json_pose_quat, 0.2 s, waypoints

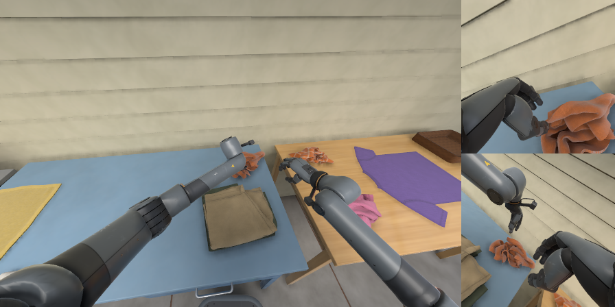R 550 -232 1004, 45 21 -87, 79 36 50, 30, tips 17 24 124, 26 70 125, 6 70 124, -15 70 121. L 732 -13 958, 25 -21 -95, -90 -41 -14, 34, tips 17 -22 123, 26 -72 125, 6 -72 125, -15 -72 121. Base. Head 0 43. Camera 133 0 1508, 73 0 -68, 0 -100 0
{"right": {"position": [0.550, -0.232, 1.004], "rotation": [0.136, 0.524, 0.812, 0.217], "gripper": 0.030, "thumb": [0.017, 0.024, 0.124], "index": [0.026, 0.070, 0.125], "middle": [0.006, 0.070, 0.124], "ring": [-0.015, 0.070, 0.121]}, "left": {"position": [0.732, -0.013, 0.958], "rotation": [0.019, 0.825, -0.541, 0.162], "gripper": 0.034, "thumb": [0.017, -0.022, 0.123], "index": [0.026, -0.072, 0.125], "middle": [0.006, -0.072, 0.125], "ring": [-0.015, -0.072, 0.121]}, "base": [0.000, 0.000, 0.000], "head": [0.000, 0.750]}

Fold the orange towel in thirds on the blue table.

{"right": {"index": [0.026, 0.071, 0.125], "middle": [0.006, 0.071, 0.124]}, "left": {"position": [0.733, -0.014, 0.956], "middle": [0.006, -0.073, 0.125]}}
